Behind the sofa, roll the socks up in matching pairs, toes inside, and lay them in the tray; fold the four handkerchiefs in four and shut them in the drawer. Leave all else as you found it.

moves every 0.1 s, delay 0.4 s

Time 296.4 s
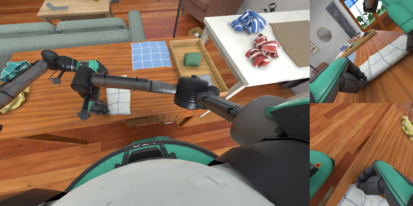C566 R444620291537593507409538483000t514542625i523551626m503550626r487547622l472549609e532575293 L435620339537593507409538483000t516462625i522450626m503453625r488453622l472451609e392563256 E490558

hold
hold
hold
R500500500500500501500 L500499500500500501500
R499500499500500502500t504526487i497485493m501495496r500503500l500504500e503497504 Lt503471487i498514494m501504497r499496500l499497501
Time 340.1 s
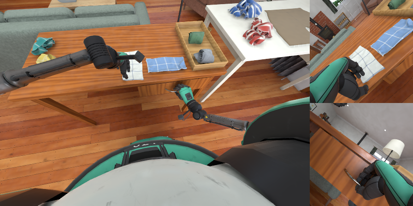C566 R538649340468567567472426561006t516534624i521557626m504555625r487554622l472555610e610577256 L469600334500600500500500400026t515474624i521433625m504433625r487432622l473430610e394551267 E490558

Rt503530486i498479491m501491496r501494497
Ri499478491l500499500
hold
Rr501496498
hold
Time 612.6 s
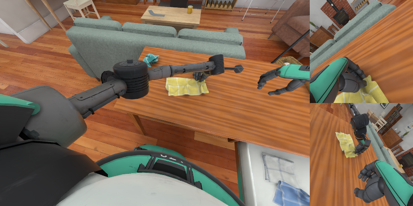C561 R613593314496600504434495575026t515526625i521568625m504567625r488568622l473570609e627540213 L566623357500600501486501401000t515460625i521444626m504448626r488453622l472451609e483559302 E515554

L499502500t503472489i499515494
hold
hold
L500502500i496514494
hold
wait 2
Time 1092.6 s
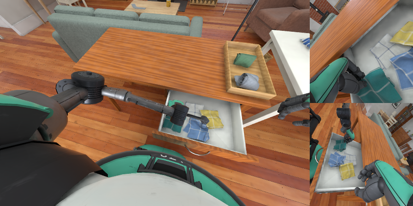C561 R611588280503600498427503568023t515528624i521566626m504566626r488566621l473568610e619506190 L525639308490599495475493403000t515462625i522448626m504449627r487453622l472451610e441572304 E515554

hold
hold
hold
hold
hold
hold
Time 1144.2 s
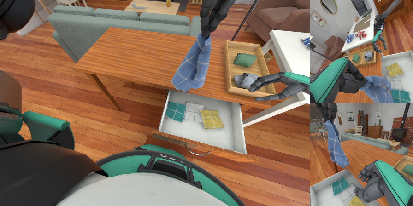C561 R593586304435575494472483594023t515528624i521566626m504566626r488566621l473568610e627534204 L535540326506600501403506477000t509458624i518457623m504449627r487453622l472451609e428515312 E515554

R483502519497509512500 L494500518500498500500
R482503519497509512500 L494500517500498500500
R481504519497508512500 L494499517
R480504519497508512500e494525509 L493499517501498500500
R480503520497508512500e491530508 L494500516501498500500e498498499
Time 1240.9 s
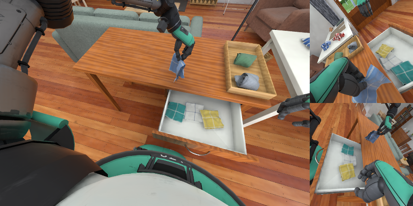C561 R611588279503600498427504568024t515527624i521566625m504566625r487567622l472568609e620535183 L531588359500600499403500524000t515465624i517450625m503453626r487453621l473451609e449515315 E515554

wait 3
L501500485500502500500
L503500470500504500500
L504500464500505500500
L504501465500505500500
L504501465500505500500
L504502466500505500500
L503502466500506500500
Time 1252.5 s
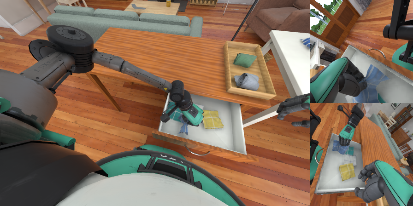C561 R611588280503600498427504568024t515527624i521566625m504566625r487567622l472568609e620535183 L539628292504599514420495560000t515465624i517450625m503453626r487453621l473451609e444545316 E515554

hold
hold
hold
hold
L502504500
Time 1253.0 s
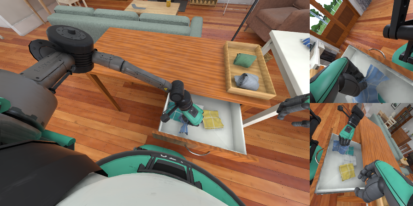C561 R611588280503600498427504568024t515527624i521566625m504566625r487567622l472568609e620535183 L539628292504599514420495560000t515465624i517450625m503453626r487453621l473451609e444545316 E515554

L503508500501500500500
L504510499501500501500
L505509498501500501500
L506509498501500501500
L506508498501500501500e511501500
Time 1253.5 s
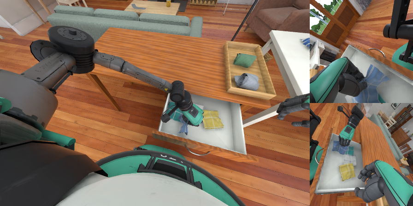C561 R611588280503600498427504568024t515527624i521566625m504566625r487567622l472568609e620535183 L539629292504599514420495560000t515465624i517450625m503453626r487453621l473451609e444546315 E515554

L507507498501500501500
L507507498502500501500
L508507497
L508506498501500501500
L509505498501500501500
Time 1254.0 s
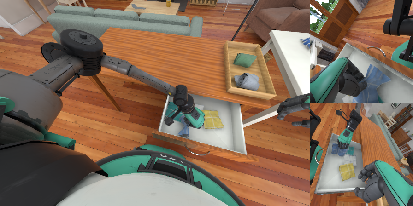C561 R611588280503600498427504568024t515527624i521566625m504566625r487567622l472568609e620535183 L542634291502599515420492560000t515465624i517450625m503453626r487453621l473451609e449548315 E515554

L509505498501500501500e510509497
L509505497501500502500e508512496
L510505498e509511495
L510504497501500501500e510507496
L510503498502499501500e511504497
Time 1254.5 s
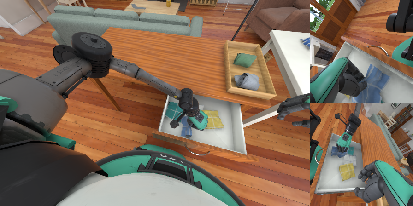C561 R611588279503600498427504568024t515527624i521566625m504566625r487567622l472568609e620535183 L546637290500598518420489560000t515465624i517450625m503453626r487453621l473451609e455549314 E515554

L510503497e510506496
L510502498501499501500e508507495
L510502498501499501500e508509495
L510502497501498501500e508509495
L510501497
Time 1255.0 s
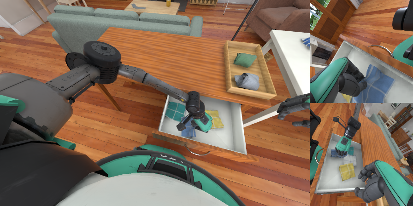C561 R611588279503600498427504568024t515527624i521566625m504566625r487567622l472568609e620535183 L551640289496598520420485558000t515465624i517450625m503453626r487453621l473451609e460554312 E515554

L510500498501499501500
L506500498
L502500499
hold
hold
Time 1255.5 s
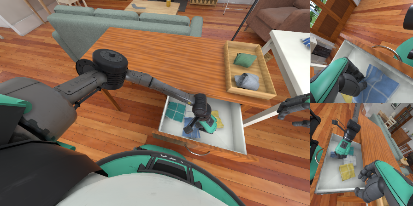C561 R611588279503600498427504568024t515527624i521566625m504566625r487567622l472568609e620535183 L557641288494598521419483557000t515465624i517450625m503453626r487453621l473451609e465558310 E515554

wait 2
L501499500
L504500499500499500500
L506500498500499501500
L506500498
L505499499
L505500499500499501500
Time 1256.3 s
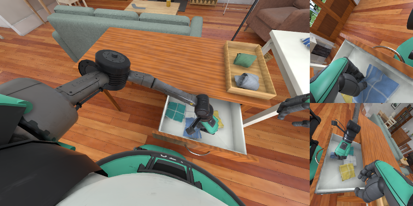C561 R611588279503600498427504568024t515527624i521566625m504566625r487567622l472568609e620535183 L558641288494598521419483556000t515465624i517450625m503453626r487453621l473451609e467558309 E515554

L506500499
L506500498501499501500
L506500498
L505501499
L505501499500499500500
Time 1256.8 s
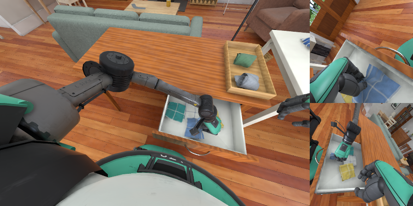C561 R611588279503600498427504568024t515527624i521566625m504566625r487567622l472568609e620535183 L561641287492597521419482555000t515465624i517450625m503453626r487453621l473451609e470559308 E515554

L506500498500499501500e504506495
L506500498500499501500e504508495
L505501499e503507495
L505502499499499500500e503505496
L505502499e503505496
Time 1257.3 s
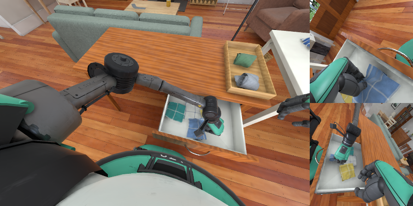C561 R611588279503600498427504568024t515527624i521566625m504566625r487567622l472568609e620535183 L564642286491597522418480554000t515465624i517450625m503453626r487453621l473451609e473559306 E515554

L505502499499499499500e503506496
L505502499e502506495
L505502499499499500500e503506495
L505503499499499500500e503506495
L505503499499499499500e502506496
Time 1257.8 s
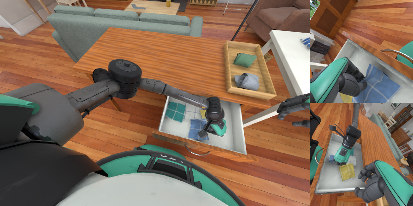C561 R611588279503600498427504568024t515527624i521566625m504566625r487567622l472568609e620535183 L566642286489597520417480553000t515465624i517450625m503453626r487453621l473451609e475563304 E515554

L504503499499499499500e502506496
L504503500e502506495
L504503499499499500500e503506495
L504503499499499499500e502506495
L504504499499499499500e501506495
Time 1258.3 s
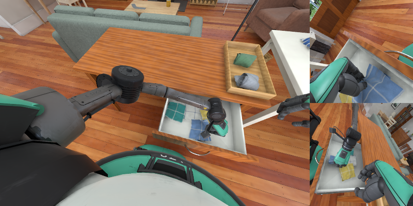C561 R611588279503600498427504568024t515527624i521566625m504566625r487567622l472568609e620535183 L569644285490598518416481552000t515465624i517450625m503453626r487453621l473451609e477566301 E515554

L504504499499499499500e501506495
L503504499498499499500e500506496
L503504499498499498500e500506496
L503504499499498498500e499506495
L503504500499498498500e500506495
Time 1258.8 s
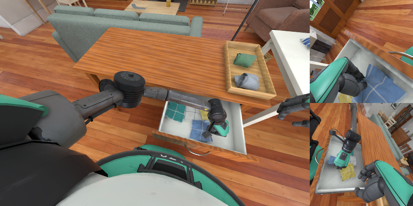C561 R611588280503600498427504568024t515527624i521566625m504566625r487567622l472568609e620535183 L572646285490598516415483550000t515465624i517450625m503453626r487453621l473451609e478569299 E515554

L503504499498499498500e500507495
L503504499498499498500e500507495
L503505500499499498500e499507495
L502505500499499498500e499507495
L502505500498499498500e499507496
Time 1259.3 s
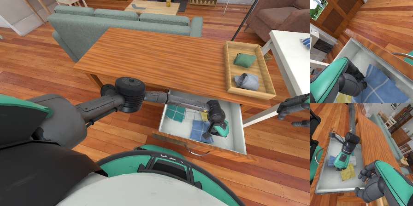C561 R611588280503600498427504568024t515527624i521566625m504566625r487567622l472568609e620535183 L573649284492599513414487549000t515465624i517450625m503453626r487453621l473451609e478572296 E515554

L501505500498499498500e498507496
L501505500498499498500e498507495
L501504500498499498500
hold
L500501500
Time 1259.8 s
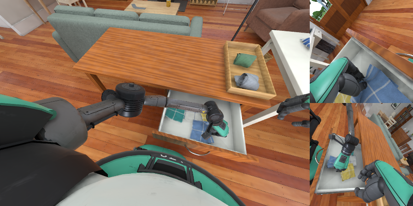C561 R611588280503600498427504568024t515527624i521566625m504566625r487567622l472568609e620535183 L575651284496599510412491547000t515465624i517450625m503453626r487453621l473451609e477576293 E515554

hold
hold
hold
hold
L496492500500501500500
L492485501500502501500
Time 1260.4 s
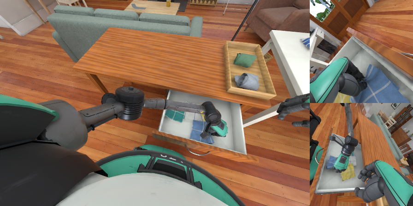C561 R611588279503600498427504568024t515527624i521566625m504566625r487567622l472568609e620535183 L575653284498600507412495546000t515465624i517450625m503453626r487453621l473451609e477578292 E515554

L490482502500503501500
L490482502500503501500
L489482503
L488482503500503500500
L488483502499503499500
L490482502499503499500
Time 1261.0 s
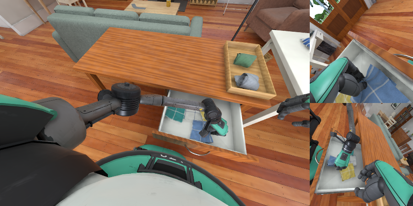C561 R611588279503600498427504568024t515527624i521566625m504566625r487567622l472568609e620535183 L572647284497600508413494549000t515465624i517450625m503453626r487453621l473451609e474576295 E515554

L494480501499503499500
L498479500499504499500
L500479500498504498500
L502479499498503497500
L504484498498503497500
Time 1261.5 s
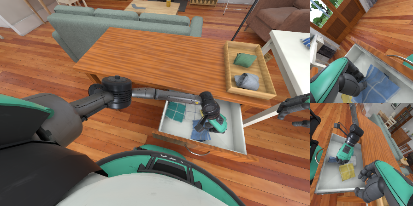C561 R611588279503600498427504568024t515527624i521566625m504566625r487567622l472568609e620535183 L567638285499600507416495553000t515465624i517450625m503453626r487453621l473451609e467574300 E515554

L507490497498503498500
L515494495498502498500
L519495494498501498500
L513498496
L505499499
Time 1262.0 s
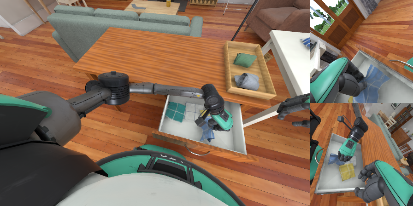C561 R611588279503600498427504568024t515527624i521566625m504566625r487567622l472568609e620535183 L568629285503600505419500558000t515465624i517450625m503453626r487453621l473451609e465571302 E515554

hold
hold
hold
hold
hold
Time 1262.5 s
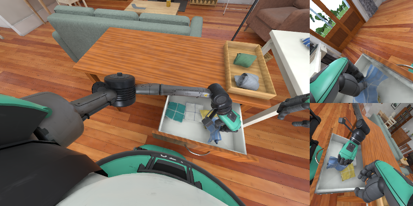C561 R611588279503600498427504568024t515527624i521566625m504566625r487567622l472568609e620535183 L574627283506600502420503560000t515465624i517450625m503453626r487453621l473451609e470571301 E515554

hold
hold
hold
hold
hold
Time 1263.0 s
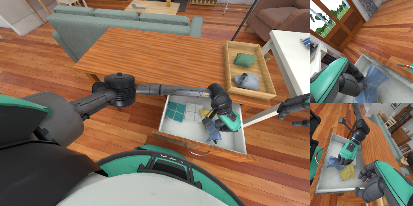C561 R611588279503600498427504568024t515527624i521566625m504566625r487567622l472568609e620535183 L574627283506600502420503560000t515465624i517450625m503453626r487453621l473451609e470571301 E515554

hold
hold
hold
hold
hold
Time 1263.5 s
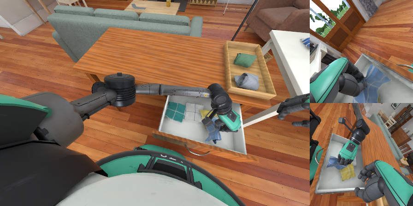C561 R611588279503600498427504568024t515527624i521566625m504566625r487567622l472568609e620535183 L574627283506600502420503560000t515465624i517450625m503453626r487453621l473451609e470571301 E515554

hold
hold
hold
hold
hold
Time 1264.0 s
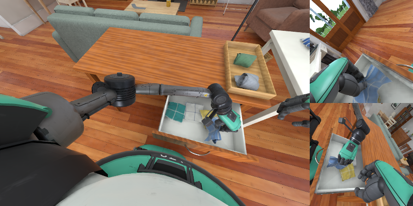C561 R611588279503600498427504568024t515527624i521566625m504566625r487567622l472568609e620535183 L574627283506600502420503560000t515465624i517450625m503453626r487453621l473451609e470571301 E515554

hold
hold
L497503500499500500500
L493507500
L492509500499500499500
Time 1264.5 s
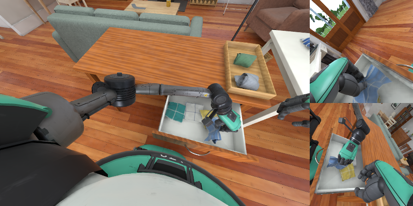C561 R611588279503600498427504568024t515527624i521566625m504566625r487567622l472568609e620535183 L574627283506600502420503560000t515465624i517450625m503453626r487453621l473451609e470571301 E515554

L493509501498501499500
L493509502
L494509502499500499500
L493508501
L492507502499500499500
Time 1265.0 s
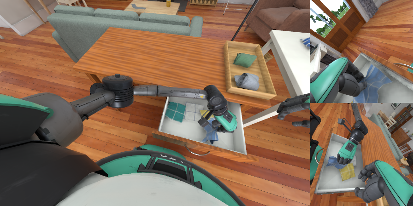C561 R611588279503600498427504568024t515527624i521566625m504566625r487567622l472568609e620535183 L572630283507600501420505560000t515465624i517450625m503453626r487453621l473451609e468572300 E515554

L491505503498500498500
L490504503
L489503503499500498500
L489502503499500498500
L488502504499500499500
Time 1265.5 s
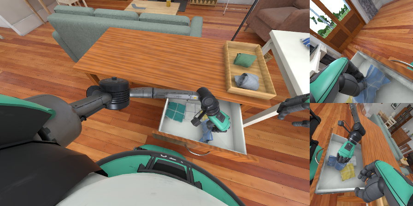C561 R611588279503600498427504568024t515527624i521566625m504566625r487567622l472568609e620535183 L568634284508600498420508560000t515465624i517450625m503453626r487453621l473451609e464575300 E515554

L489501503499500499500
L489501503499500499500
L489501503499500499500
L489501504499500499500
L489501504499500499500
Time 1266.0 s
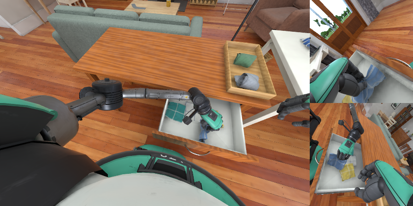C561 R611588279503600498427504568024t515527624i521566625m504566625r487567622l472568609e620535183 L562635286511599496421511560000t515465624i517450625m503453626r487453621l473451609e458577300 E515554

L489501503499500499500
L489502503499499499500
L489502503499498499500
L489502504499498499500
L489502504499499499500
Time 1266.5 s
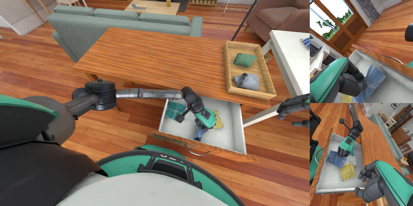C561 R611588279503600498427504568024t515527624i521566625m504566625r487567622l472568609e620535183 L556636287514599495421514560000t515465624i517450625m503453626r487453621l473451609e451578300 E515554

L490501503499499499500
L494501502499499499500
hold
hold
hold
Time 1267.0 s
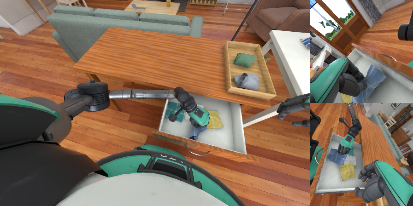C561 R611588279503600498427504568024t515527624i521566625m504566625r487567622l472568609e620535183 L551637289516599493420517557000t515465624i517450625m503453626r487453621l473451609e445578300 E515554

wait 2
L498500500
L496501501500499500500
L495502501
L495503502499499499500
L495503502
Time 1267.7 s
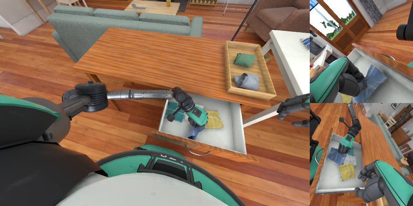C561 R611588279503600498427504568024t515527624i521566625m504566625r487567622l472568609e620535183 L550637289516598493419518557000t515465624i517450625m503453626r487453621l473451609e443579299 E515554

L495502502
L495502501500499500500
L495503502
L495503502500499499500
L495503502
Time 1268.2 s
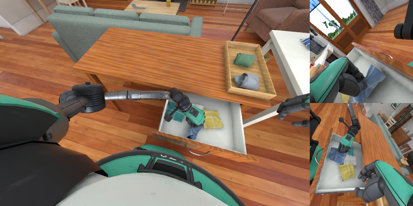C561 R611588279503600498427504568024t515527624i521566625m504566625r487567622l472568609e620535183 L547639290517598492419519555000t515465624i517450625m503453626r487453621l473451609e440579299 E515554

L495503501499499499500
L495503502
L495503502
L496503502500499500500
L496503501
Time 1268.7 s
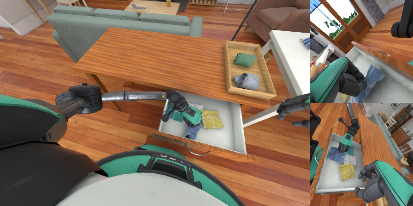C561 R611588279503600498427504568024t515527624i521566625m504566625r487567622l472568609e620535183 L545640291518598492418520554000t515465624i517450625m503453626r487453621l473451609e437579298 E515554

L496503501499499500500
L496503501
L495504502499499500500
L495504502
L496504501500499500500
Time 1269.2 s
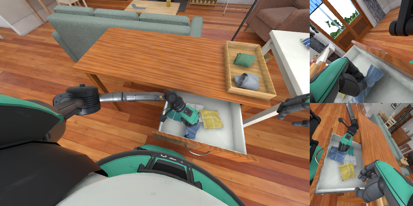C561 R611588279503600498427504568024t515527624i521566625m504566625r487567622l472568609e620535183 L542642292519598492417520553000t515465624i517450625m503453626r487453621l473451609e435580297 E515554

L496504501500499499500
L496504501
L496504502499499500500
L496504501
L496504501500499500500
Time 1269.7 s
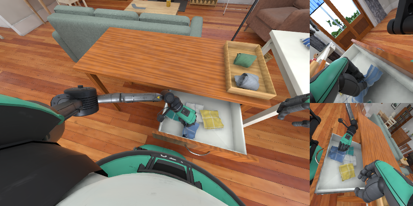C561 R611588279503600498427504568024t515527624i521566625m504566625r487567622l472568609e620535183 L540644292519598491417521551000t515465624i517450625m503453626r487453621l473451609e433580296 E515554

L497504501500498500500
L497504501
L497505501
L497505502
L497504502500499501500
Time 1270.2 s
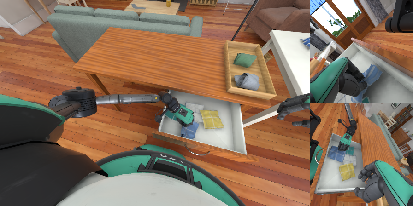C561 R611588279503600498427504568024t515527624i521566625m504566625r487567622l472568609e620535183 L538647293520598491416522549000t515465624i517450625m503453626r487453621l473451609e432581295 E515554

L497504501
L497505500
L497505500499499500500
L497505501
L498505501500499501500
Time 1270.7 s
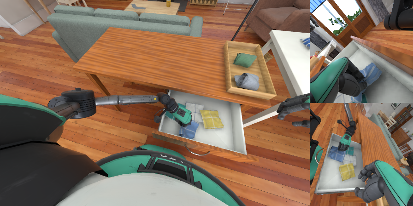C561 R611588279503600498427504568024t515527624i521566625m504566625r487567622l472568609e620535183 L536649294519598491415521548000t515465624i517450625m503453626r487453621l473451609e431582294 E515554

L498505501
L498504501
L498503500500499500500
hold
L500500500
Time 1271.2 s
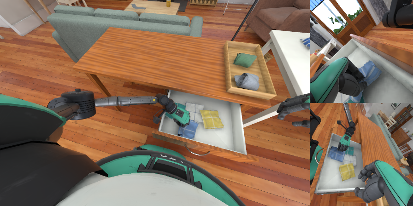C561 R611588279503600498427504568024t515527624i521566625m504566625r487567622l472568609e620535183 L535652294519598490414521546000t515465624i517450625m503453626r487453621l473451609e430582293 E515554

hold
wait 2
L500500500500500501500
L499500501501500502500t502484495i503509497m501501498r500496501l499496500
L498500501501500502500t501496499i504497500m501491500r500493500l498487501
L498499500501500502500t500505500i503487500m500484500r499480502l499480501
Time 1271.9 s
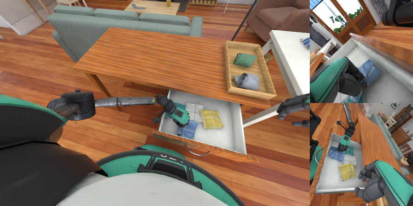C561 R611588279503600498427504568024t515527624i521566625m504566625r487567622l472568609e620535183 L534653294518598491413521545000t515465624i517450625m503453626r487453621l473451609e430583293 E515554

L499500500501499502500t499508500i501485501m501487500r500486500l500486500
L499500500501499502500t499509500i500485499m501489499r500490500
L499500500501500502500t500505500i500493499r501497499l501498499
L499499501501500502500t500501500m500498500
Li500501500
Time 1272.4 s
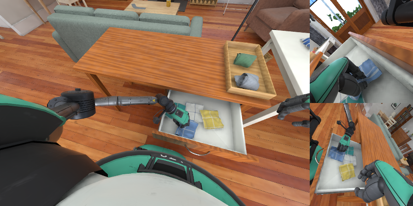C561 R611588279503600498427504568024t515527624i521566625m504566625r487567622l472568609e620535183 L534653295515598492413517546007t516465624i521444626m503442626r487440622l471436610e430582294 E515554

L499500500
hold
hold
hold
L498499500501499502500t500503500i500497500m500497500r500497500l500497500
